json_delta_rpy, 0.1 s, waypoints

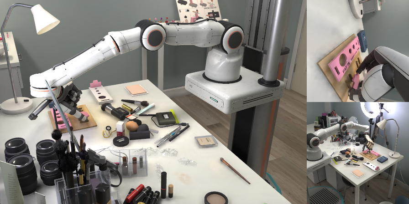R 659 -174 783, -64 -1 -77, 1 -100 0, 32, tips 21 30 176, 21 103 178, 9 63 93, -15 60 82, -31 58 75. Base. Camera 983 1023 1423, -44 -78 -44, -87 49 0

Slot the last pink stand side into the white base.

{"arm": {"position": {"x": 1.6, "y": -15.3, "z": 29.4}, "rotation": {"roll": 1.4, "pitch": -3.2, "yaw": 5.2}, "grip": 0.13, "thumb": {"thumb_x": 0.4, "thumb_y": 4.9, "thumb_z": -0.5}, "index": {"index_x": 0.9, "index_y": -5.2, "index_z": -0.3}, "middle": {"middle_x": 0.0, "middle_y": 0.0, "middle_z": -0.1}, "ring": {"ring_x": -0.3, "ring_y": 0.4, "ring_z": -0.3}, "little": {"little_x": 0.7, "little_y": 0.0, "little_z": -0.1}}, "base": {"forward": 0.0, "left": 0.4, "turn_left": 0.0}}
